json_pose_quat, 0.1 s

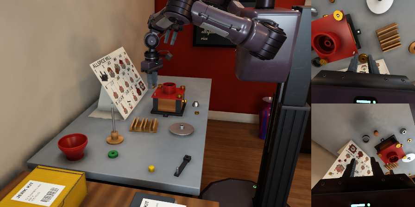R 479 -297 301, 24 20 -95, -79 60 -7, 40. L 503 31 158, -1 1 -100, 39 92 0, 24. Base. Camera 252 1127 553, 19 -90 -40, -98 -21 -1
{"right": {"position": [0.479, -0.297, 0.301], "rotation": [0.153, -0.444, 0.882, 0.037], "gripper": 0.040}, "left": {"position": [0.503, 0.031, 0.158], "rotation": [0.004, -0.201, -0.980, -0.002], "gripper": 0.024}, "base": [0.000, 0.000, 0.000]}

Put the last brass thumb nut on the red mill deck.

{"right": {"position": [0.479, -0.297, 0.302], "rotation": [0.153, -0.444, 0.882, 0.036]}, "left": {"position": [0.500, 0.004, 0.147], "rotation": [0.003, -0.154, -0.988, -0.003], "gripper": 0.000}}
